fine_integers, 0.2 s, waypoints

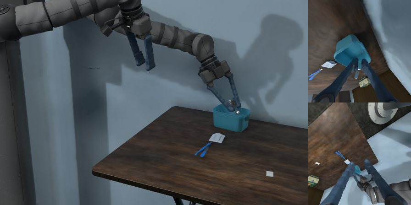R 632 71 285, -1 34 -94, -97 23 9, 32. L 787 382 78, 56 6 -83, 49 78 39, 10. Camera 1487 -1040 678, -56 75 -35, 80 59 0
63204,7063,28532,-17788,22960,4144,3155,78723,38238,7768,8374,24443,3375,982

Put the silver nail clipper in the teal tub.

63209,7058,28518,-17780,22974,4147,3155,78740,38216,4639,8369,24406,3393,0
